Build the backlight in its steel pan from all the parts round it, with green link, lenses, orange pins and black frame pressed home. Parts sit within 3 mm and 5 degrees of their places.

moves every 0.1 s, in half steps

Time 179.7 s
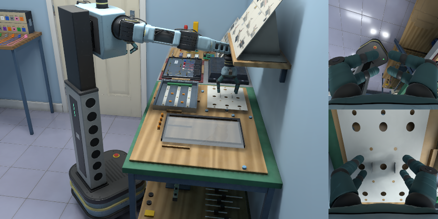C528 R590673632497598479401500513077t519453631i519547631m481546631r481454631e528598606 L442665762500600500599500511015t519516609i519485609m481485609r481516609e367593771

R498528498
R496538499
R496538499
R496526499
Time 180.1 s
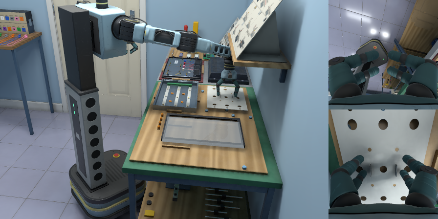C528 R590679632497598479401500513077t519453631i519547631m481546631r481454631e528600608 L442665762500600500599500511015t519516609i519485609m481485609r481516609e367593771

R498512500502502498500
R496502499
hold
R496500499500500500500
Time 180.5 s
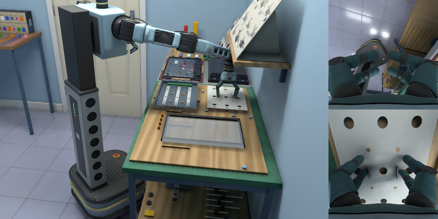C528 R590681632497598480401500514077t519453631i519547631m481546631r481454631e528601608 L442665762500600500599500511015t519516609i519485609m481485609r481516609e367593771

hold
R498498500
hold
R498498500t500510500i500490500m500490500r500505500
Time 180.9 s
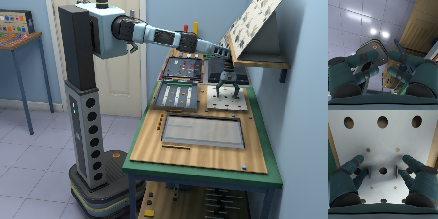C528 R590681632497598480401500514077t519453631i519547631m481546631r481454631e528601608 L442665762500600500599500511015t519516609i519485609m481485609r481516609e367593771

R498500498
Rt500505500i500495500m500496500r500505500
Rt500503500i500495500m500496500r500505500
Ri500498500r500503500
Rt500507499i500491499m500490499r500510500
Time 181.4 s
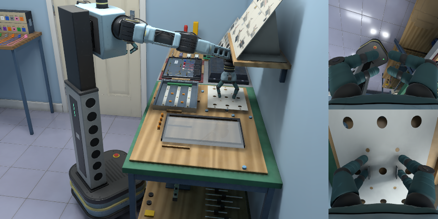C528 R590681632497598480401500514060t519462631i519538631m481540631r481458631e528601608 L442665762500600500599500511015t519516609i519485609m481485609r481516609e367593771

Rt500511499i500484498m500483498r500517499
Rt500513498i500480497m500478497r500522498
Rt500496501i500504501m500498500r500505500
Rt500492501m500498500r500506500
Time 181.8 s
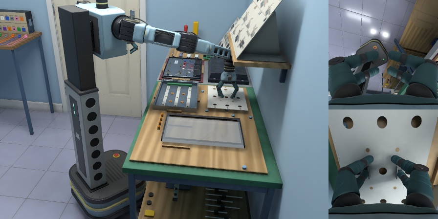C528 R590681632497598480401500514034t519473630i519523630m481538631r481459631e528601608 L442665762500600500599500511015t519516609i519485609m481485609r481516609e367593771

R496496499m500497500r500507500
R496488499i500507500r500508500
R490474500m500494500
R475456501m500493499r500509499
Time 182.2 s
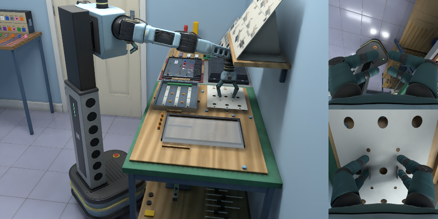C528 R589679632497598480401500514056t519464631i519536631m481541631r481460631e528601607 L442665762500600500599500511015t519516609i519485609m481485609r481516609e367593771

R447452500m500492499
R409462504r500510499
R378478506m500491499
R357490507m500490499r500510499
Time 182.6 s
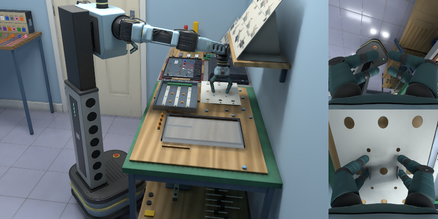C528 R577673633498598480401501514056t519464631i519536631m481541631r481461631e526595593 L442665762500600500599500511015t519516609i519485609m481485609r481516609e367593771

R351496508m500489499r500511499
R349498507m500488499
R349500507m500487499r500512499
R349500507
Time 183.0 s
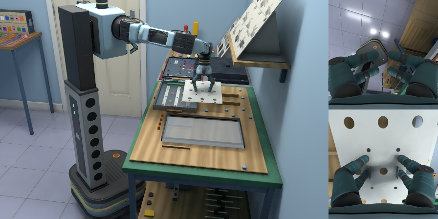C528 R553673634499598480401501514056t519464631i519537631m481540631r481461631e522594580 L442665762500600500599500511015t519516609i519485609m481485609r481516609e368593771

R349502507m500486499r500513499
R353502508m500485499
R372512506r500514499e493500486
R401526505m500484499
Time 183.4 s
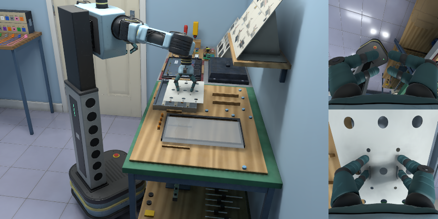C528 R529673636498598480401501514056t519464631i519537631m481540631r481461631e519594575 L442665762500600500599500511015t519516609i519485609m481485609r481516609e368593771

R436530504m500484498r500515498
R465522502502500502500m500483498
Rr500516498
Rm500482498r500517498
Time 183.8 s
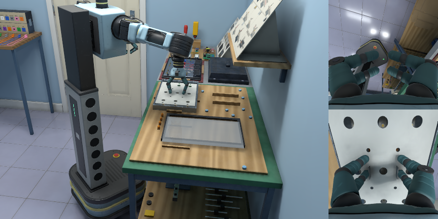C528 R521677636498598480401500514056t519464631i519537631m481540631r481461631e519595576 L442666762500600500599500511015t519516609i519485609m481485609r481516609e368593771

hold
Rm500481498r500518498
hold
R500500498m500480497r500519497
R501504496
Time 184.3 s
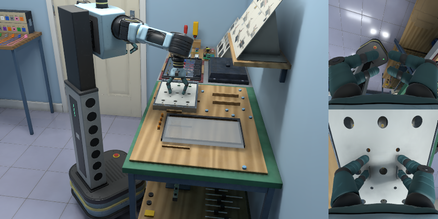C528 R521677636497598480401500514056t519464631i519537631m481539631r481461631e519595576 L442665762500600500599500511015t519516609i519485609m481485609r481516609e368593771

R503510497498500500500m500479497r500520497
R503516497
R500518498m500478497r500521497
R498518498
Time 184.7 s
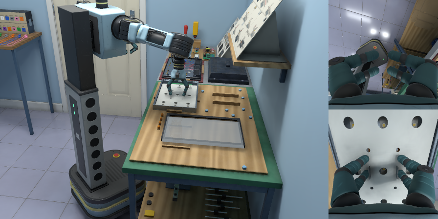C528 R521680636497598479401500514056t519464631i519537631m481539631r481461631e519596577 L442665762500600500599500511015t519516609i519485609m481485609r481516609e368593771

R498518498m500477497r500522497
R498518498m500476496
R498516500r500523497
R498512500m500475496r500523496
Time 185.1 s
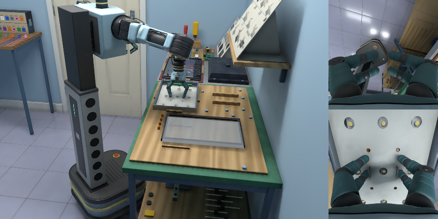C528 R521683636497598479401500514056t519464631i519537631m481539631r481461631e520597578 L442665762500600500599500511015t519516609i519485609m481485609r481516609e368593771

R498508500
Rm500474496r500524496
Rm500474495
Rr500525496
Rm500473495
Rr500526495
Rm500472495
Rr500527495
R498498500m500471494
Rr500528495
hold
R498500500m500470494r500529494
hold
Rm500469493r500530494
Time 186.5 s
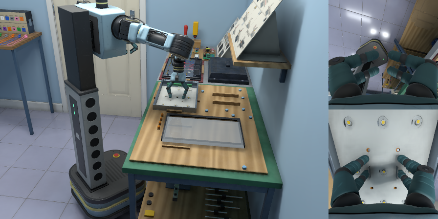C528 R521684636497598479401500514056t519464631i519537631m481539631r481461631e520597578 L442665762500600500599500511015t519516609i519485609m481485609r481516609e368593771

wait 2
R496498499500498500500m500468493r500531494
Rr500531493
Rm500467492r500532493
R496500499
Rr500533493
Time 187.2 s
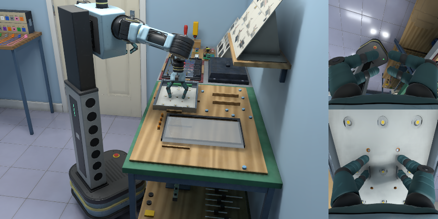C528 R521684636497598479401500513056t519464631i519537631m481539631r481461631e520597578 L442665762500600500599500511015t519516609i519485609m481485609r481516609e368593771

Rm500466492
Rm500466491r500534492
hold
Rm500465491
Rr500535492
Rt500488500i500512500m500476496r500524497
Rm500478497r500522498
Rm500479498r500520498
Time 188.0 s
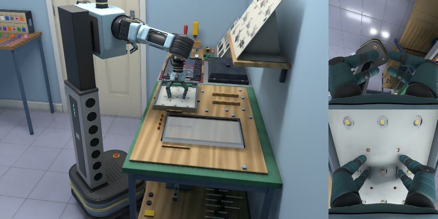C528 R520684636497598479401500513072t519456631i519544631m481539631r481460631e520597578 L442665762500600500599500511015t519516609i519485609m481485609r481516609e368593771

Rm500481499r500519499
Rm500483499r500517499
Rm500484499r500516499
Rm500486499r500514499
Rm500488499r500513499
Rm500490499r500511499
Rm500491500r500509500
Rm500493500r500507500
Rm500495500r500506500
Rm500496500r500504500
Rm500498500r500503500
Rm500499500r500501500
Rm500501500r500500499
Rm500502500r500499500
Rm500504500r500497500
Rm500504499r500496500
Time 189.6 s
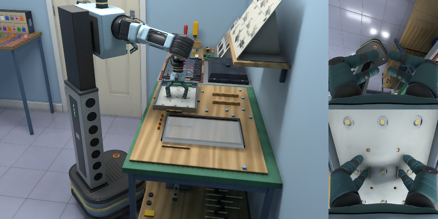C528 R520684636497598479401500513080t519452631i519548631m481542632r481458632e520597578 L442665762500600500599500511015t519516609i519485609m481485609r481516609e368593771

Rm500505499r500495500
Rm500505499r500495499
hold
hold
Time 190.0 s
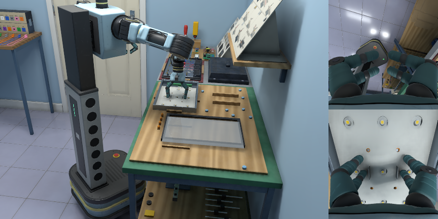C528 R520684636497598479401500513080t519452631i519548631m481547631r481452631e520597578 L442665762500600500599500511015t519516609i519485609m481485609r481516609e368593771

R502500498
R505500497
R507500497
R507498497
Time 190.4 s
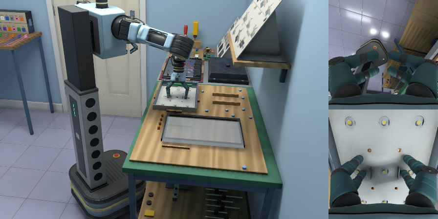C528 R521684636497598479401500513080t519452631i519548631m481548631r481452631e520597578 L442665762500600500599500511015t519516609i519485609m481485609r481516609e368593771

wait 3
R498500500
hold
hold
R500500498
hold
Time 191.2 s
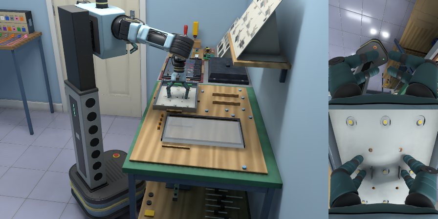C528 R522684636497598479401500513080t519452631i519548631m481548631r481452631e520597578 L442665762500600500599500511015t519516609i519485609m481485609r481516609e368593771

R502498498
hold
hold
hold
R492496500
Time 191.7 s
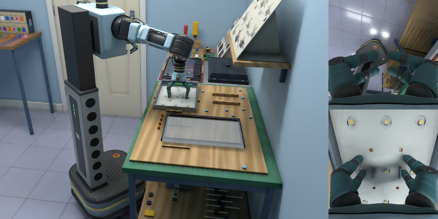C528 R522684636497598479401500513080t519452631i519548631m481548631r481452631e520597578 L442665762500600500599500511015t519516609i519485609m481485609r481516609e368593771

R488488499
R488462499
R492440498
R496446499
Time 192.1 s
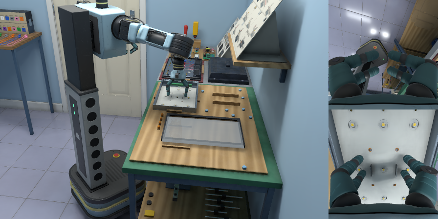C528 R521679636498598479401500513080t519452631i519548631m481548631r481452631e519596576 L442665762500600500599500511015t519516609i519485609m481485609r481516609e368593771

R498468500
hold
hold
hold
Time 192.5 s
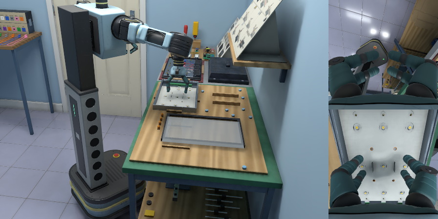C528 R521675636497598479401500513080t519452631i519548631m481548631r481452631e519595575 L442665762500600500599500511015t519516609i519485609m481485609r481516609e368593771

hold
Rt500498500i500501500m500501500r500499500
Rt500494501i500506501m500506501r500494501
Rt500488501i500512501m500512501r500488501
Rt500485500i500515500m500515500r500485500
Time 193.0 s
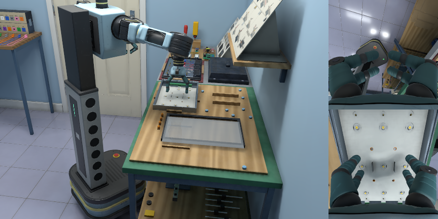C528 R521675636497598479401500513096t519443632i519556632m481556632r481444632e519595576 L442665762500600500599500511015t519516609i519485609m481485609r481516609e368593771

Rt500488499i500513499m500513499r500487499
Ri500508499m500508499r500492499
hold
hold
hold
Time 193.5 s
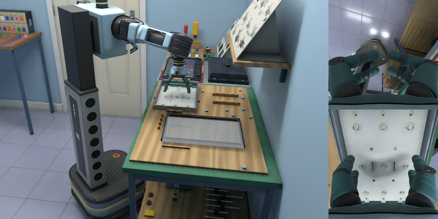C528 R521675636497598479401500513112t519434631i519566631m481566631r481434631e519595576 L442665762500600500599500511015t519516609i519485609m481485609r481516609e368593771

R519500488500492498500t500512500i500487500m500487500r500513500
R540500476500484498500
R559500466501476496500t500511500i500488500m500488500r500512500
R566500459499474494500t500510500i500489500m500488500r500511500
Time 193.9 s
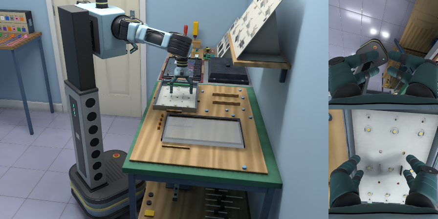C528 R528675632500598480400501504091t519446631i519554631m481554631r481447631e517594573 L442665762500600500599500511015t519516609i519485609m481485609r481516609e368593771

R571500456499470494500t500511498i500489498m500488497r500512497
R577500456497468493500t500511495i500489494m500488493r500512493
R580500454497466493500t500512487i500488488m500486486r500514487
R582500455498466491500t500516483i500483483m500484483r500516483
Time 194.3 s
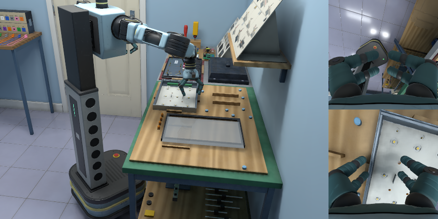C528 R541675625507598479401504485062t519462623i519540624m481538623r481462623e515593569 L442665762500600500599500511015t519516609i519485609m481485609r481516609e368593771

R582500453496466491500t500514485i500486485m500486486r500514486
R582500453496466491500t500510489i500489488m500490489r500510489
R582500453493468492500t500508494i500492493m500491494r500508494
R582500453493468492500t500509497i500492496m500492497r500508496
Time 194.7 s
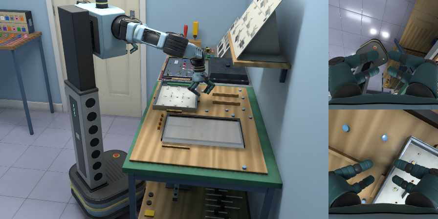C528 R555675617515597479406508466033t519476610i519526611m481524610r481475610e513593567 L442665762500600500599500511015t519516609i519485609m481485609r481516609e368593771

R582500455493466492500t500503499i500491498m500492498r500508498
R582502455493466492500t500505500i500498499r500504499
R582500453493466492500t500501499i500499499m500498499
R580500452492468492500t500504498i500496497m500496497r500504497
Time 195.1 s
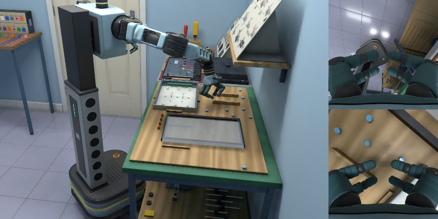C528 R570676610523595479415509448024t519481609i519521609m481518609r481480609e513593567 L442665762500600500599500511015t519516609i519485609m481485609r481516609e368593771

R580500454492468492500t500501499i500497499m500498499r500502499
R582500455492468492500t500503498i500494497m500495497r500506497
R581500457492466492500t500499501i500501501m500501501r500499501e513498513
R582500455490466492500t500502499i500498499m500498499r500503499
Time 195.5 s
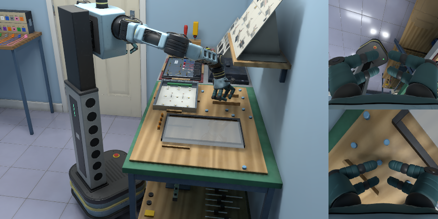C528 R584676602530593480427509433018t519482608i519517607m481516607r481484607e514593568 L442665762500600500599500511015t519516609i519485609m481485609r481516609e368593771

R582500455490468492500t500500502i500501502m500502502r500498502
R582500455488468491500t500500501
R582500455488468491500
R581500457488468491500
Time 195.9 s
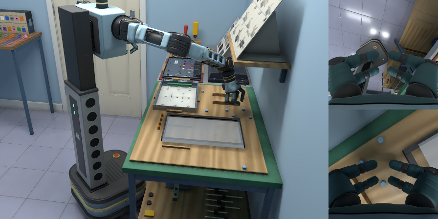C528 R598677594537591480441506420019t519483609i519518609m481517609r481483609e516594572 L442665762500600500599500511015t519516609i519485609m481485609r481516609e368593771

R581502457488470491500
R579504458488472491500
R567510464488474491500
R556518471489478493500
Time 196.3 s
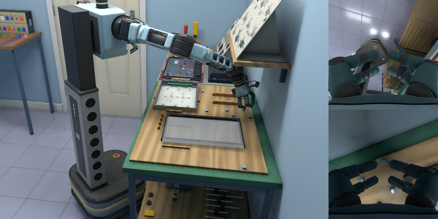C528 R612678587544588480455502411019t519483609i519518609m481517609r481482609e520596578 L442665762500600500599500511015t519516609i519485609m481485609r481516609e368593771

R542528479491484494500
R532532485493488494500
R519524490
hold
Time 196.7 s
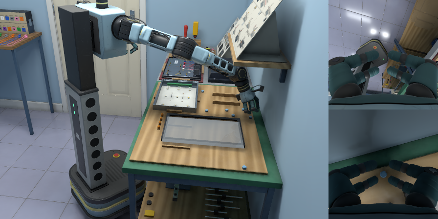C528 R617683585547586480461500408019t519483609i519518609m481517609r481482609e523601585 L442665762500600500599500511015t519516609i519485609m481485609r481516609e367593771

hold
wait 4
R498498502
hold
R498498502
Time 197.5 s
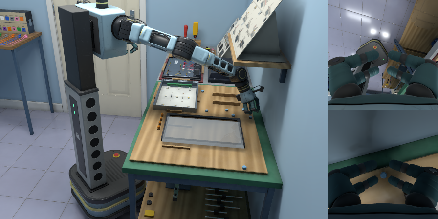C528 R617683585548586480461500408019t519483609i519518609m481517609r481482609e523602586 L442665762500600500599500511015t519516609i519485609m481485609r481516609e368593771

hold
hold
R498508500
R496518499
R497526497
